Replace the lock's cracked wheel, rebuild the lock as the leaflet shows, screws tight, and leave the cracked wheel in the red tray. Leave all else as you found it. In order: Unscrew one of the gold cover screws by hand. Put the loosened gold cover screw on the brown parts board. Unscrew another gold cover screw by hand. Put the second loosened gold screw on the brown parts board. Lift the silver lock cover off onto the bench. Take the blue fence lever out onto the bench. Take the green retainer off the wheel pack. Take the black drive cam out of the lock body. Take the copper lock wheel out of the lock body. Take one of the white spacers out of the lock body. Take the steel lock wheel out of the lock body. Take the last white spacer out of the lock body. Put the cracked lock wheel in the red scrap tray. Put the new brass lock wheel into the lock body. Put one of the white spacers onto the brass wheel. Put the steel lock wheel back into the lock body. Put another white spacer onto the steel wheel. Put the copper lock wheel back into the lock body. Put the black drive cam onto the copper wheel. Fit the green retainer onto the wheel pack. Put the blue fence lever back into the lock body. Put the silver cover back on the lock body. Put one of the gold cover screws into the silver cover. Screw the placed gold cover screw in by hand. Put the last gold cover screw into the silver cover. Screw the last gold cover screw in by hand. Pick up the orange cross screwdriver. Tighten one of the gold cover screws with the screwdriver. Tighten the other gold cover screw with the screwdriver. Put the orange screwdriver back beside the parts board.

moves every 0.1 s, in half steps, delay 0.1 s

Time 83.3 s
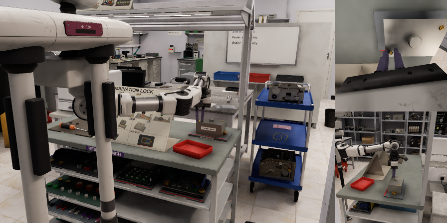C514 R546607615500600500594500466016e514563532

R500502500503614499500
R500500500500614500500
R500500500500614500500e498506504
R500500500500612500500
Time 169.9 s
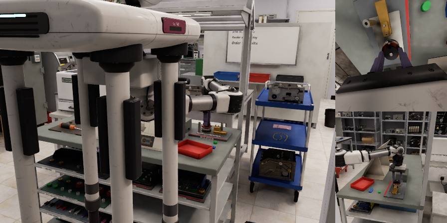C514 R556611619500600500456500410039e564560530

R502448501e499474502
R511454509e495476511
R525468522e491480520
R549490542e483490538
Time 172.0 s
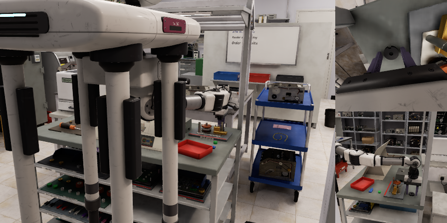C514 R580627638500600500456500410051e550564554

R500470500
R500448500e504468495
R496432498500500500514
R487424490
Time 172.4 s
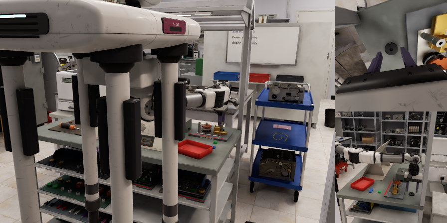C514 R580618639500600500456500410051e551561553

R475428478
R453444459
R430466442e545486424
R419488432e542496427
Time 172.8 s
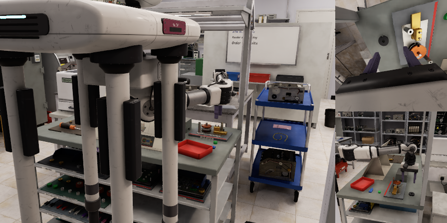C514 R572604632501600500456501410065e556555546

R420502433
R439510450
R463510470
R482508485
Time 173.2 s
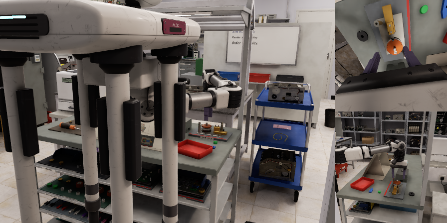C514 R557604620501600500456501410065e564555532

hold
hold
hold
hold
R500510500
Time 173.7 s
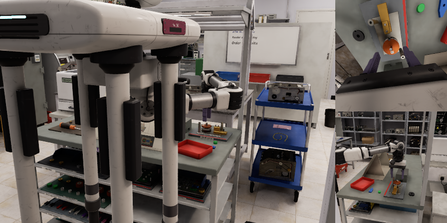C514 R556605619500600500456500410065e564556530

R500520500
R500532500e501508498
R500538500
R500532500
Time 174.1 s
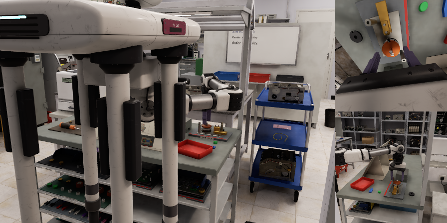C514 R556610619500600500456500410065e564558530

R499522502
R500512500
R500506500500500500460
R500502500500500500460
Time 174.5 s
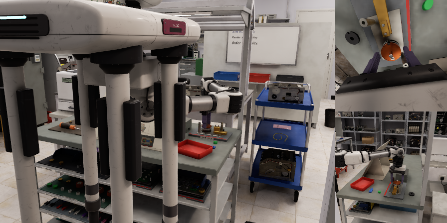C514 R556615619500600500456500410065e564560530

R500500500500500500460
hold
R500500500500500500460
R500500500500500500490
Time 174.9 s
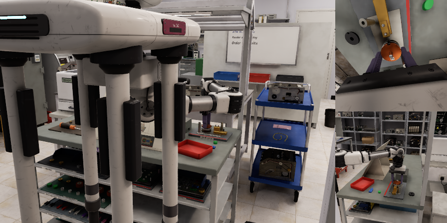C514 R556615619500600500456500410053e564561530

R500500500500500500490
R500500500500500500490
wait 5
R500486500
R500470500
R500452500
R501442503
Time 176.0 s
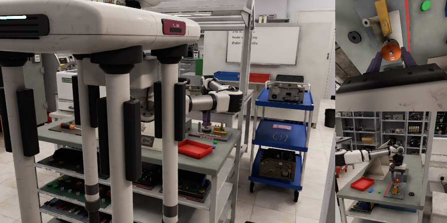C514 R556610619500600500456500410053e564559530

R505448513
R510464531e487474529
R521488560e473480554
R532508585e458492582
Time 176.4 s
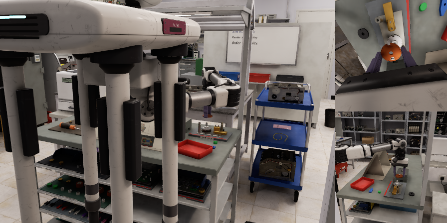C514 R558601624500600500456500410053e563554534

R533534596e445508592
R533556592
R526574569
R516582542
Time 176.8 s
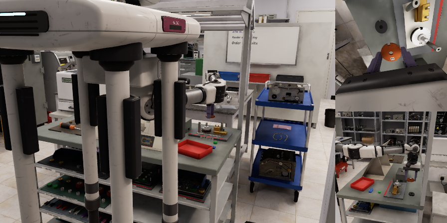C514 R565610643499600499456499410053e551555553

R508576521
R504564506
R500542500
R500522500
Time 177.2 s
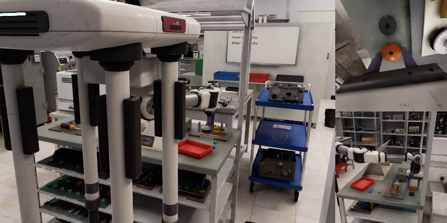C514 R566625647500600500456500410053e545563560

R500508500
R500504500500500500512
hold
hold
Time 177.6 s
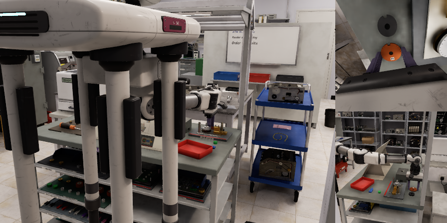C514 R566627647500600500456500410053e545564560

hold
hold
hold
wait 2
R500488500
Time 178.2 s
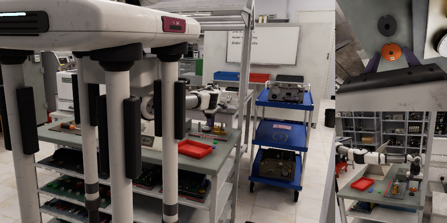C514 R566627647500600500456500410065e545564560

R500472500
R500452500e505472494
R497440497500500500468e509462495
R496432485
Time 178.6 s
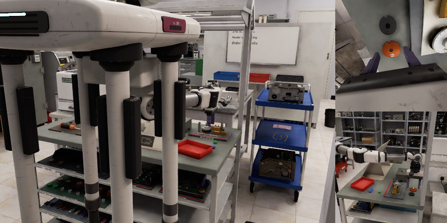C514 R566621647500600500456500410065e546561559

R490432469
R481448441499500502500
R470466416
R467486404e561500400
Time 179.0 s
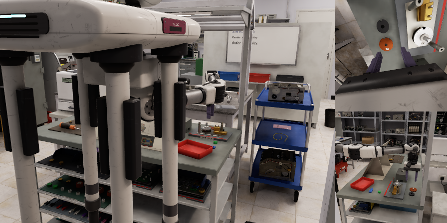C514 R564607640501600500456500410045e553555551

R466498406e548500412
R475502429
R482502457
R491502481
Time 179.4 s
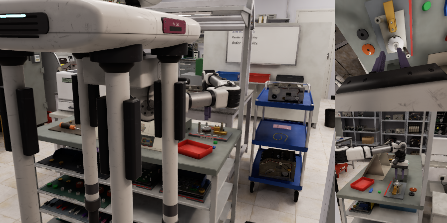C514 R557605621501600500456501410033e563555532

hold
hold
hold
hold
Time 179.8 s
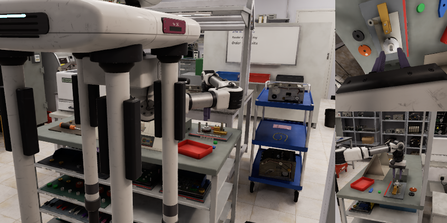C514 R556605619500600500456500410033e564556530

R500510500
R500524500
R500538500
R500544500
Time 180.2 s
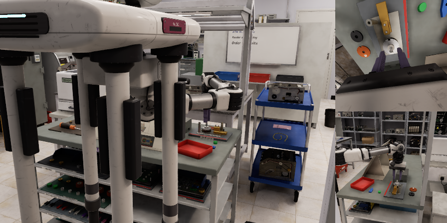C514 R556609619500600500456500410033e564557530

R500538500
R500526500
R500514500
R500506500500500500467e501494498
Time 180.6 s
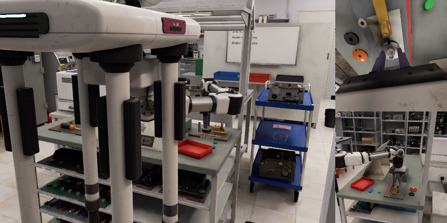C514 R556616619500600500456500410033e564562530

Re501494498
hold
hold
hold
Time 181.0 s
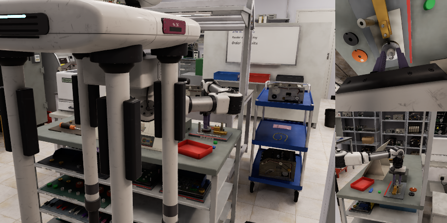C514 R556616619500600500456500410022e564561530

hold
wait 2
R500490500
R500480500
R500466500
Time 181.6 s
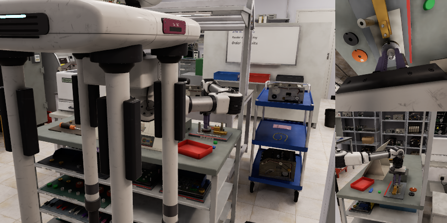C514 R556615619500600500456500410021e564561530

R500454500
R500448500
R501452498
R499462487
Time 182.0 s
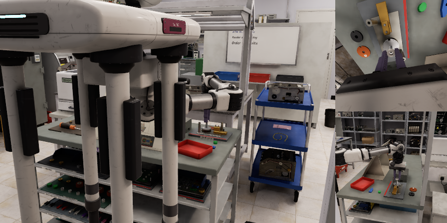C514 R556606619500600500456500410021e564557530

R496476470e510480474
R490494440e519494443
R486510415e525512421
R486534404e522522407
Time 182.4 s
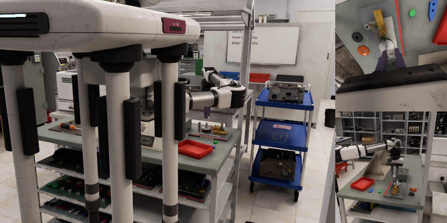C514 R555601612500600500456500410021e567554524

R485558408499500502500
R487576431
R493582457
R496578480e498538479
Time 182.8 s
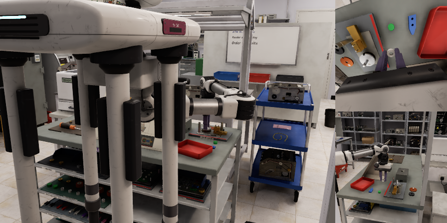C514 R552612593500600500456500410021e570561506

R498566495e497530492
R501542498e498520495
R500520500e500508496
R500508500
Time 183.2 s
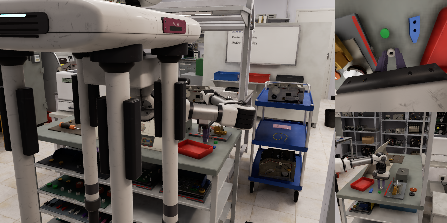C514 R551626591500600500456500410021e569568503

R500504500500500500512
hold
hold
hold
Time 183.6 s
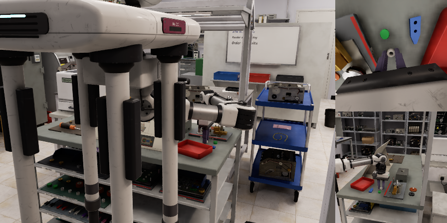C514 R551626591500600500456500410021e569568503

hold
hold
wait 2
R500490500
R500472500
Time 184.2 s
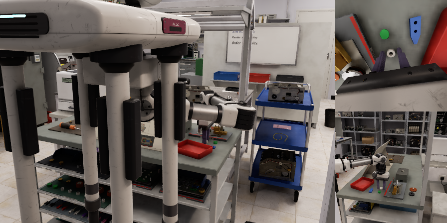C514 R551627591500600500456500410033e569569503

R500448500
R501430503500500500532
R502424514e502460514
R506428531e500454535
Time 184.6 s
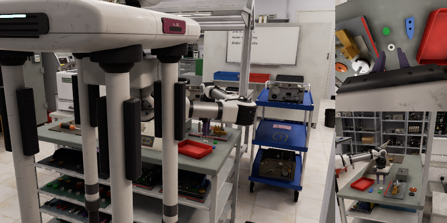C514 R551614591500600500456500410033e570564503

R510442561e494460561
R512462585
R514484596
R515504592
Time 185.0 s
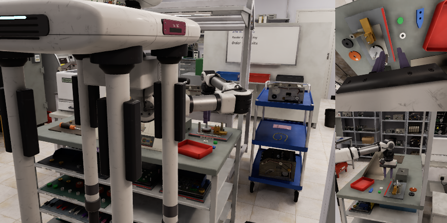C514 R554603606499600500456500410033e569556515

R513510569
R507512543e490494537
R504508520e495498515
Re500502504
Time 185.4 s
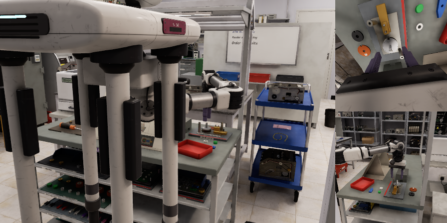C514 R556605619499600500456499410064e565556530

R500502500
hold
hold
R500512500
R500528500
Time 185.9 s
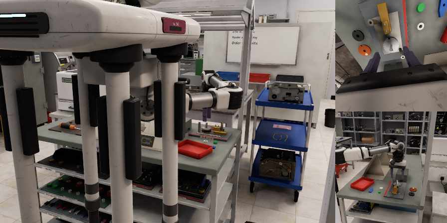C514 R556605619500600500456500410065e564556530

R500544500
R500550500
R500544500e500514500
R500530500e500506500
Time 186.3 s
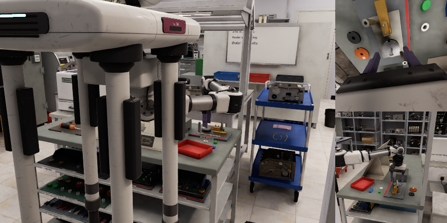C514 R556614619500600500456500410065e564561530

R500516500e500506500
R500506500500500500460e500506496
R500502500500500500460
R500500500500500500460
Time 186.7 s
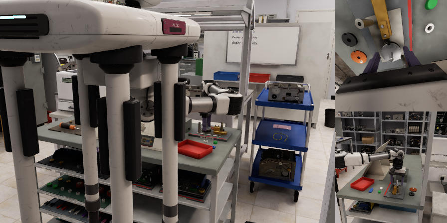C514 R556618619500600500456500410065e564562530

hold
hold
R500498500501500498460
R500498500501500498490
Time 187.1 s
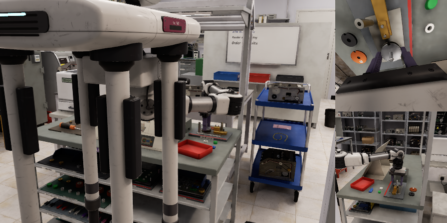C514 R556618619500600500456500410053e564562530

R500500500500500500490
R500500500500500500490
hold
hold
hold
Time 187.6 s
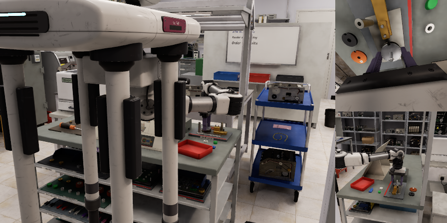C514 R556618619500600500456500410053e564562530

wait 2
R500490500
R500478500
R500460500
R500448500
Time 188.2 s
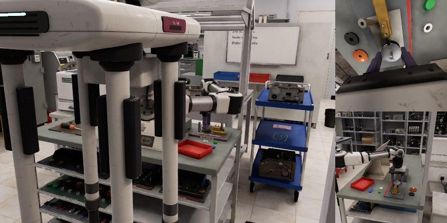C514 R556615619500600500456500410053e564561530

R500444500
R499446502
R499458513
R497472525e488476526
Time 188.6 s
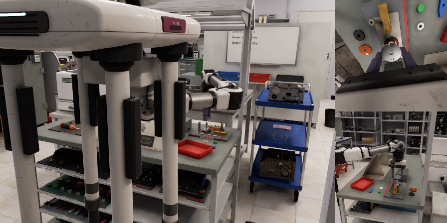C514 R556603619500600500456500410053e564556530

R490486551e478480549
R487496573e465490568
R485504592e450492587
R484516598
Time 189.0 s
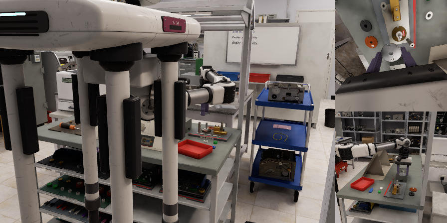C514 R554601632500600500456500410053e559552541

R483532596
R486554584
R491574559
R495584535
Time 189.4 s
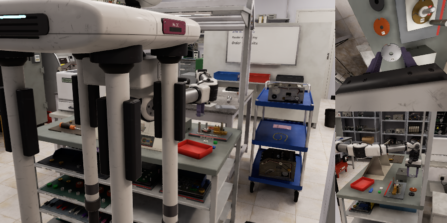C514 R551609651500600499456499410053e545555560

R499578517e482532516
R500564504
R500540500
R500520500
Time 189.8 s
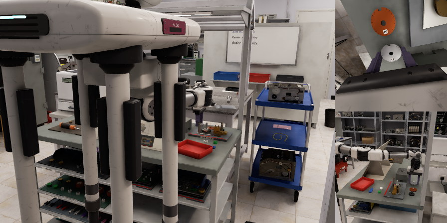C514 R550625654500600500456500410053e540562565

R500508500
R501504498500500500512
hold
R500500500
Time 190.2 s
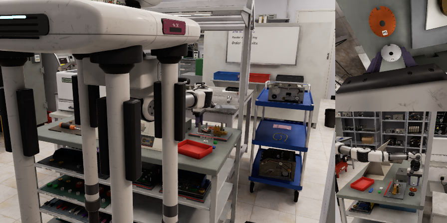C514 R550627654500600500456500410053e540564565

hold
hold
hold
R500486500
R501466498500500500468
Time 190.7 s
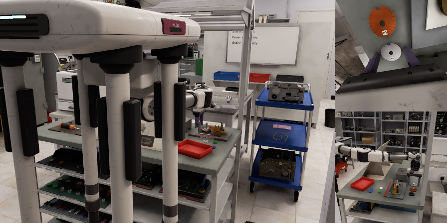C514 R550627654500600500456500410065e539564565

R503442488
R505424474
R508416449
R511418426
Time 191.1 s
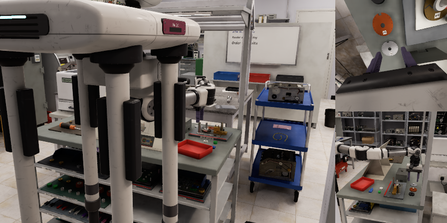C514 R551615652500600500456500410047e543559562

R517436409499500502500e568464412
R516460402
R516490406
R513516418
